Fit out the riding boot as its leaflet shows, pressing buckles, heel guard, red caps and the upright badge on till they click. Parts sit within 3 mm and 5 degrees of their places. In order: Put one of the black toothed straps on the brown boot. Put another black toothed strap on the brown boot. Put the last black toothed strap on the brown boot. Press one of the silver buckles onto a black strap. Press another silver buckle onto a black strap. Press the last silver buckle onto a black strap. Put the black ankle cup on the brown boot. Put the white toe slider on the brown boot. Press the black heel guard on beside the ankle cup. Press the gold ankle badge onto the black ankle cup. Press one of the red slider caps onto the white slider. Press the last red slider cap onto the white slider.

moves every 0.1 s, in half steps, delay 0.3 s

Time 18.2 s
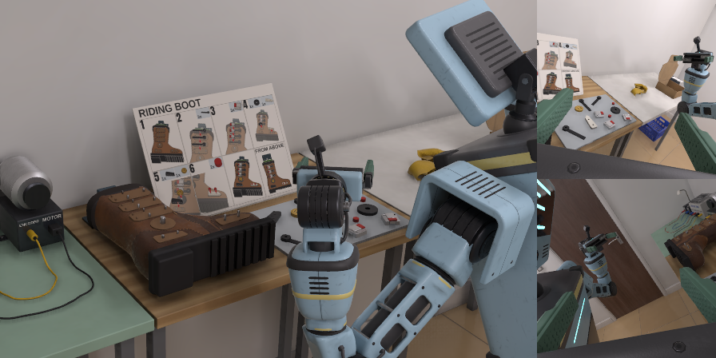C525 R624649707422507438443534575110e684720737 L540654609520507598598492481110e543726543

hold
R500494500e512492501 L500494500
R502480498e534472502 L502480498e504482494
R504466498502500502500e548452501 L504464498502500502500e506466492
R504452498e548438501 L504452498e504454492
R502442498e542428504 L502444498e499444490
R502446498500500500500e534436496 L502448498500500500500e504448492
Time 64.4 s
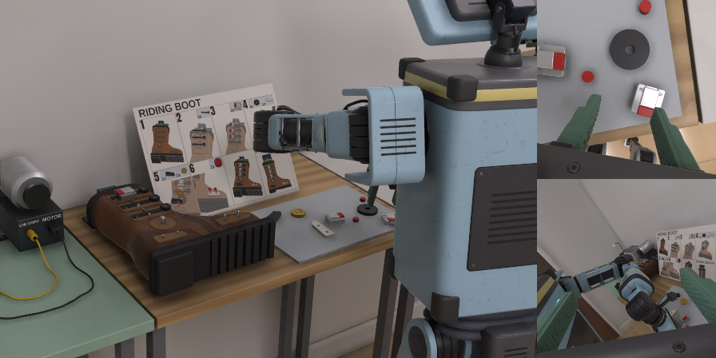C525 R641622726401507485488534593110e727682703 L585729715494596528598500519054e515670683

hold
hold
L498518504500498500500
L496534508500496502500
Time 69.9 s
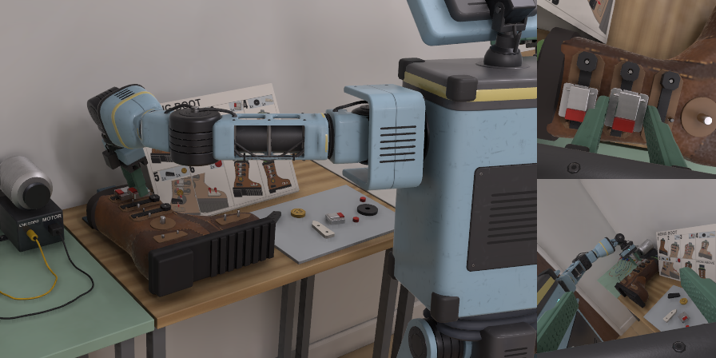C525 R641622726401507485488534593110e727682704 L434708675524596517559499419038e473645611

L498508500
L498516500
L500516500
L500514500
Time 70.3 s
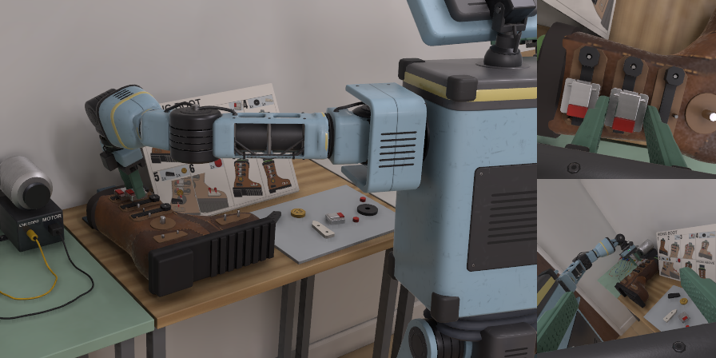C525 R641622726401507485488534593110e727682704 L434708675524596517559500419038e473645611

L500514500
L500518500
L500522500
L500524502
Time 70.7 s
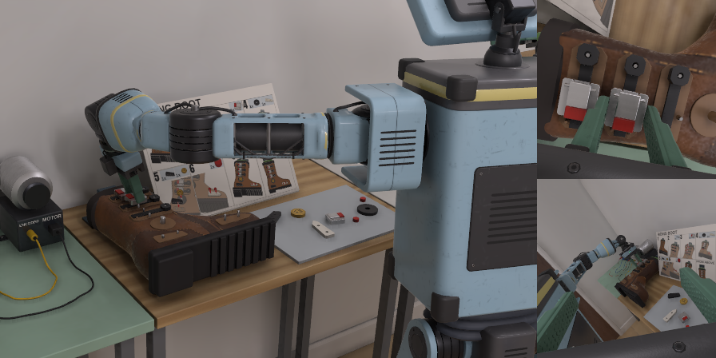C525 R641622726401507485488534593110e727682704 L433711675524596517559500419038e473645612

L500524502
hold
hold
hold
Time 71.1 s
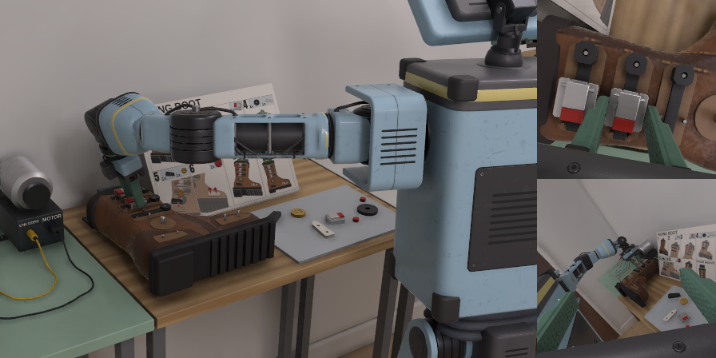C525 R642622725401507485488534593110e727682704 L433713675523596518559501419038e473646612

L500508500
L500498500
L500494500
hold
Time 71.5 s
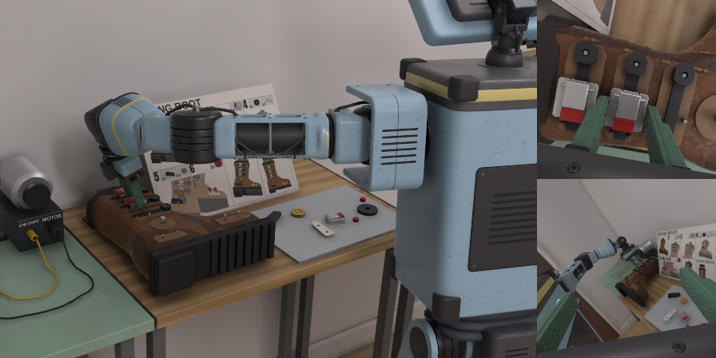C525 R642622725401507485488534593110e727682704 L433713675523596518559501419038e473646612

hold
hold
L500496500498500500510
L500494500498500498504
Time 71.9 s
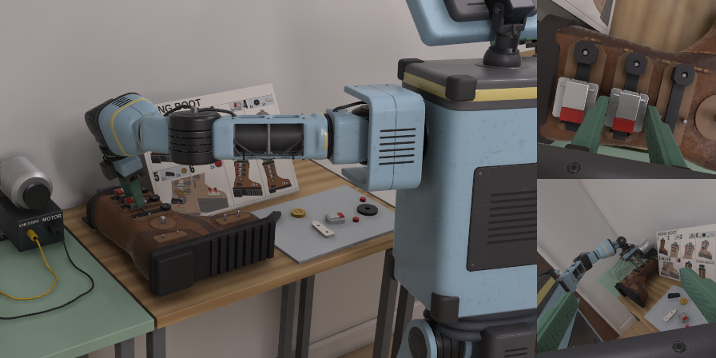C525 R641622726401507485488534593110e727682704 L433713675523596518559501419038e473646611

L500482500
L502470500
L510466501
L522470507
